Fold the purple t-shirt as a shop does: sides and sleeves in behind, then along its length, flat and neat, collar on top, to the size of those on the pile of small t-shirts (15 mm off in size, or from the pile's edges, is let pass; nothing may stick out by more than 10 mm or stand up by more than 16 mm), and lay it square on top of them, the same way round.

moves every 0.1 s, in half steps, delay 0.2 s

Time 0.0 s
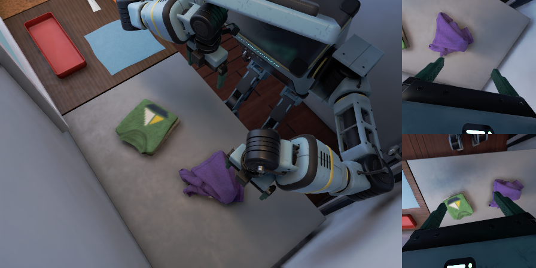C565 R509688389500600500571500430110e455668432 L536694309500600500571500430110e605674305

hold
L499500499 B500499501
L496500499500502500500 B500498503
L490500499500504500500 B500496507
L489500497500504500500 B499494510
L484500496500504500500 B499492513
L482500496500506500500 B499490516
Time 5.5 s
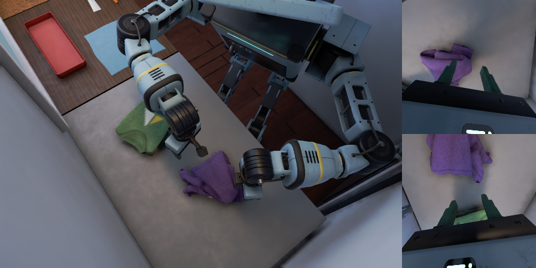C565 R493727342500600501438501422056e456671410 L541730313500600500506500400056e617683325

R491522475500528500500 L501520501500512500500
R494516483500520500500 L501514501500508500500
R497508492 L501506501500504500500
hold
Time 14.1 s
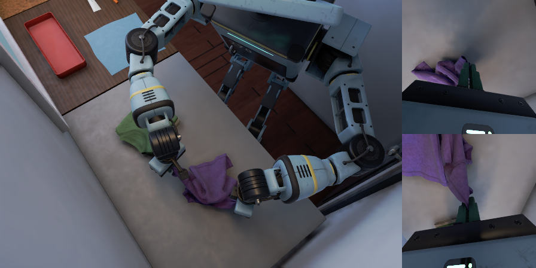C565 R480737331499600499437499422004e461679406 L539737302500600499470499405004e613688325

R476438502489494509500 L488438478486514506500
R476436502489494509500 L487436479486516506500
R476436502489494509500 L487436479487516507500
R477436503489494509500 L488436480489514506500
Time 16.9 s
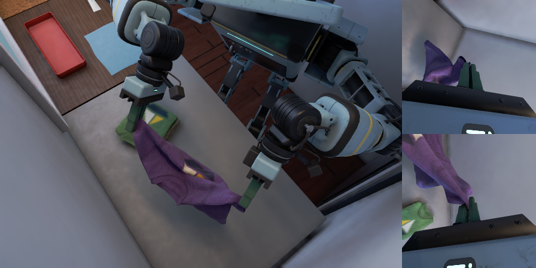C565 R463661329462571441462430440004e452642429 L528661286462571440462429440004e616658330

hold
hold
hold
hold
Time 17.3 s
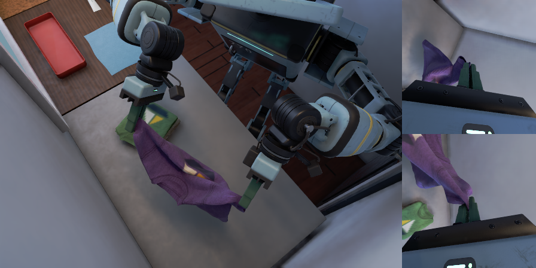C565 R463661329462571441462430440004e451642429 L528661286462571441462430440004e616658330

hold
hold
hold
hold
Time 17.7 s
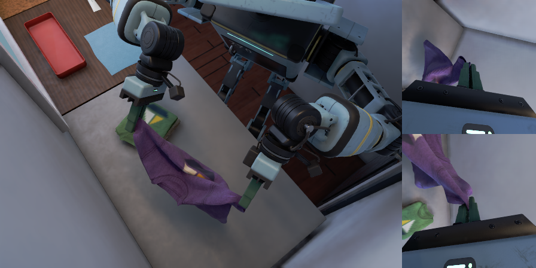C565 R463661329462571441462430440004e452642429 L528661286462571441462430440004e616658330

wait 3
R497502503 L504504499
R494506503 L506506497
R493508504 L507508496
R493508504 L507508496
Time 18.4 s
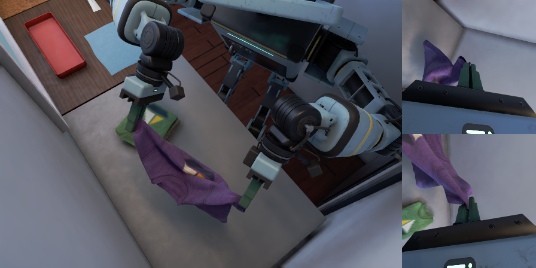C565 R463661329462571441462430440004e451642429 L529661286462571441462430440004e617658330

R493508504 L507508496
R493508504 L507506496
R493506504 L507506496
R493506504 L507508496
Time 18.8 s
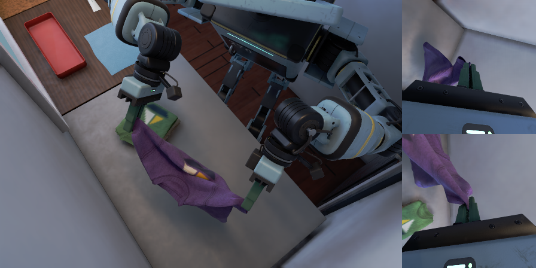C565 R461663330462571441462430440004e450643430 L530663285462571441462430440004e618660329

R493508504 L508508494
R493508504 L508508494
R493508504 L507508496
R493508504 L507508496
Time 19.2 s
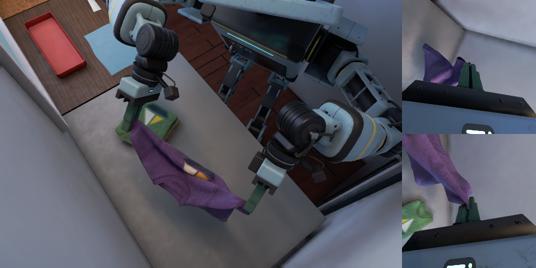C565 R460664331462571441462430440004e448644431 L532664284462571440462429440004e620661329

R492508506 L507508496
R493508504 L507506496
R494508506 L507506496
R494508506 L507508496
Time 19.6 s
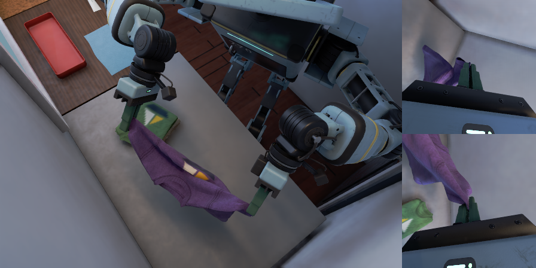C565 R458666332462571441462430440004e446645432 L533666283462571441462430440004e622662329

R493506504 L507508496
R494506503 L504506496
L503504497
hold
